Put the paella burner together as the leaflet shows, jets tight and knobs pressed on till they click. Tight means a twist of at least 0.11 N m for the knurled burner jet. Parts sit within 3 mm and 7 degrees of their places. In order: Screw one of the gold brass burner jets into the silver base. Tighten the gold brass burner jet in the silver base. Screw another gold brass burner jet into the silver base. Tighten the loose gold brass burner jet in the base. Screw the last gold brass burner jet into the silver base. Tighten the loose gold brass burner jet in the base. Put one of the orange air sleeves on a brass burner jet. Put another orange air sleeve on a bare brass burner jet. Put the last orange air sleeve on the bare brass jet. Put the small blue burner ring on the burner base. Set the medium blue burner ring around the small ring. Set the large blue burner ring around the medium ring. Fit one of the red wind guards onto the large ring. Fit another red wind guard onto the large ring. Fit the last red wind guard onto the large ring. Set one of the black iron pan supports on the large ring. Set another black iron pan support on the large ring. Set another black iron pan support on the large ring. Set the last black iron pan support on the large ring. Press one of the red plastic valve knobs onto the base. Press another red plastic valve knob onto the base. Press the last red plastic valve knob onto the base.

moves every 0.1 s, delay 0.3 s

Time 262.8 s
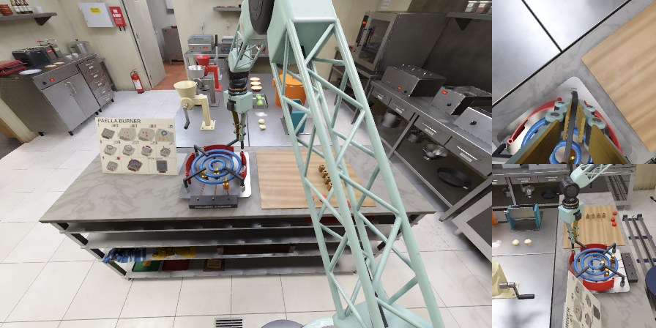C541 R491640464502600499573498431011e518497366

hold
R500501500499500500500
R500500499
R500501499499499500500
R500502499499499500500
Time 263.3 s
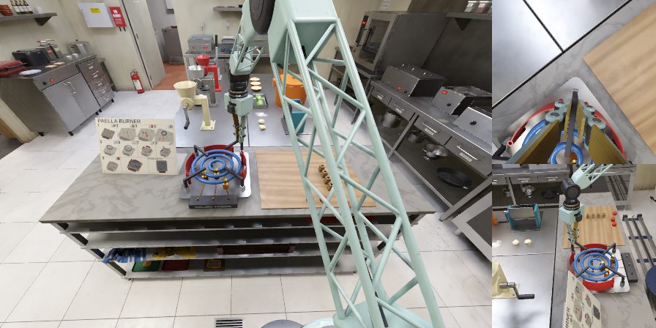C541 R491640464500600500573500431011e519497366

R500505500
R500506500
R500505500
R500505500
R500505500
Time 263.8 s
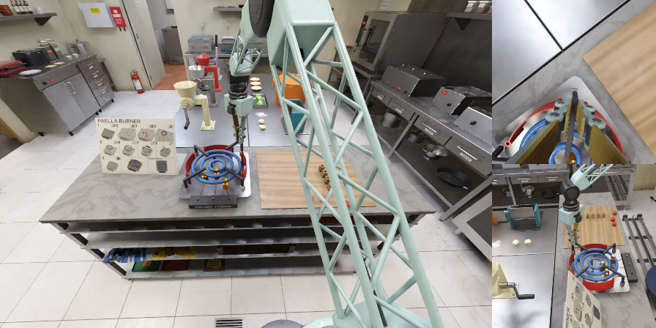C541 R491642464501600499573499432011e518498367

R500506500
R500506499
R500506499
R500505500
R500505500
